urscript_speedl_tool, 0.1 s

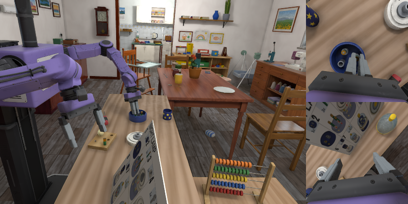R -186 326 516, 31 94 -16, -65 9 -76, 94. L -83 491 1055, 21 95 -23, -73 0 -69, 12. Base. Camera 1328, 2 37 93, 100 -5 0

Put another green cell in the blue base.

speedl(in_tool([0.000, 0.000, 0.000, 0.00, 0.00, 0.00]), a=5) # right
rq_move(0) # right
speedl(in_tool([0.000, 0.000, 0.000, 0.00, 0.00, 0.00]), a=5) # left
rq_move(182) # left
set_base([0.000, 0.000, 0.00])
